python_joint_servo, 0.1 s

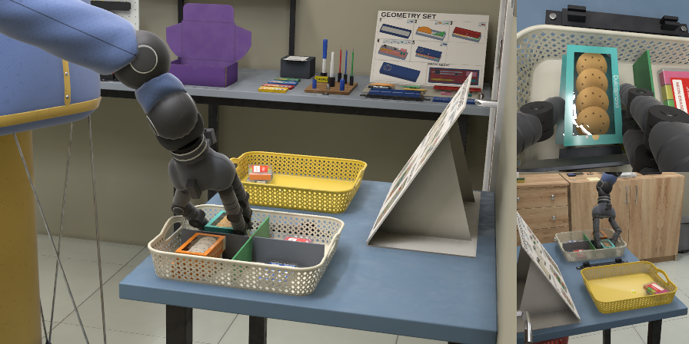R joints 105 40 -124 92 -36 32 131, 838 -144 51, -5 57 -82, 94 31 16, 47, tips 0 -46 176, 15 24 190, -15 25 191. Torso joints 673. Base. Camera 1756 -1225 532, -60 76 -26, 78 62 2
arm.servo_j([1.830, 0.700, -2.167, 1.613, -0.633, 0.561, 2.282])
arm.gripper.move(0.047)
arm.move_thumb(0.000, -0.046, 0.176)
arm.move_index(0.015, 0.024, 0.190)
arm.move_middle(-0.015, 0.025, 0.191)
torso.move(0.673)
base.move(0.000, 0.000, 0.000)

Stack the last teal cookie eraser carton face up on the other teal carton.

arm.servo_j([1.827, 0.702, -2.166, 1.614, -0.631, 0.556, 2.282])
arm.gripper.move(0.032)
arm.move_thumb(0.000, -0.038, 0.176)
arm.move_index(0.015, 0.020, 0.190)
arm.move_middle(-0.015, 0.019, 0.191)
